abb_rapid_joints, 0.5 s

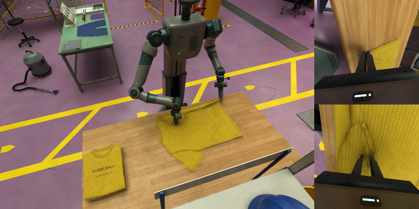R joints 21 34 -58 109 -145 91 -32, 413 -177 18, 0 0 -100, 100 0 0, 26. L joints -44 21 4 123 -158 38 100, 306 325 36, 64 -13 -76, 77 11 63, 4. Torso joints 924. Base. Camera 1207 -523 1248, -64 15 -75, 28 96 -4
T_ROB_R: MoveAbsJ [20.9,33.7,-58.5,109.3,-145.1,90.8,-31.8], vmax, fine, tool0;
T_ROB_R: g_MoveTo 25.9;
T_ROB_L: MoveAbsJ [-43.7,20.9,4.0,123.0,-158.4,38.0,100.1], vmax, fine, tool0;
T_ROB_L: g_MoveTo 4.4;
Set_torso [924.3];
Set_base [0.0,0.0,0.0];

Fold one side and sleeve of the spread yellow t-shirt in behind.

T_ROB_R: MoveAbsJ [21.0,33.6,-58.5,109.0,-145.0,90.7,-31.9], vmax, fine, tool0;
T_ROB_R: g_MoveTo 11.9;
T_ROB_L: MoveAbsJ [-43.7,20.9,4.0,123.0,-158.4,38.1,100.1], vmax, fine, tool0;
T_ROB_L: g_MoveTo 0.0;
Set_base [0.1,0.0,0.0];
